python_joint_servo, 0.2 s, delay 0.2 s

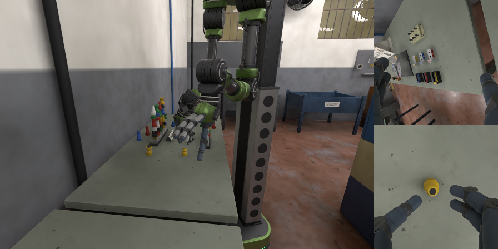R joints -56 4 82 -32 -91 -83, 337 90 80, -12 8 -99, -76 64 14, 40, tips 0 -29 145, 12 28 147, -12 28 147. L joints 43 -6 117 0 -105 0, 406 524 242, 52 49 -70, -52 -47 -71, 126, tips 0 75 145, 12 -74 147, -12 -74 147. Torso joints 800. Base. Camera 524 1011 462, -20 -93 -29, -98 21 0
right.servo_j([-0.976, 0.077, 1.431, -0.550, -1.580, -1.452])
right.gripper.move(0.040)
right.move_thumb(0.000, -0.029, 0.145)
right.move_index(0.012, 0.028, 0.147)
right.move_middle(-0.012, 0.028, 0.147)
left.servo_j([0.748, -0.105, 2.033, -0.005, -1.828, -0.002])
left.gripper.move(0.126)
left.move_thumb(0.000, 0.075, 0.145)
left.move_index(0.012, -0.074, 0.147)
left.move_middle(-0.012, -0.074, 0.147)
torso.move(0.800)
base.move(0.000, 0.000, 0.000)

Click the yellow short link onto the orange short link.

right.servo_j([-0.973, 0.096, 1.369, -0.554, -1.539, -1.428])
right.gripper.move(0.041)
right.move_thumb(0.000, -0.030, 0.145)
right.move_index(0.012, 0.028, 0.146)
left.servo_j([0.748, -0.105, 2.032, -0.005, -1.827, -0.002])
